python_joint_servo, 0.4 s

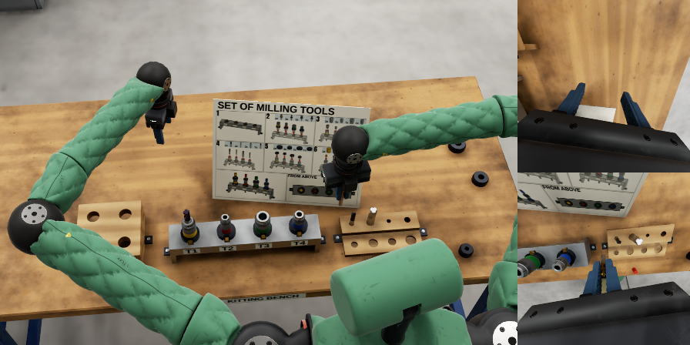R joints 107 31 -96 128 -77 84 86, 532 13 996, 0 -1 -100, 17 -99 1, 9. L joints 110 62 -111 95 -81 85 108, 803 478 952, 0 0 -100, 97 -23 0, 65. Torso joints 566. Base. Camera -387 272 2426, 57 -3 -82, -5 -100 0
right.servo_j([1.874, 0.535, -1.669, 2.231, -1.340, 1.465, 1.500])
right.gripper.move(0.009)
left.servo_j([1.914, 1.074, -1.938, 1.653, -1.420, 1.486, 1.880])
left.gripper.move(0.065)
torso.move(0.566)
base.move(0.000, 0.000, 0.000)

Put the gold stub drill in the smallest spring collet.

right.servo_j([1.892, 0.335, -1.639, 2.120, -1.304, 1.450, 1.589])
right.gripper.move(0.000)
left.servo_j([1.914, 1.074, -1.938, 1.655, -1.421, 1.485, 1.882])
torso.move(0.567)
base.move(0.000, 0.000, 0.001)
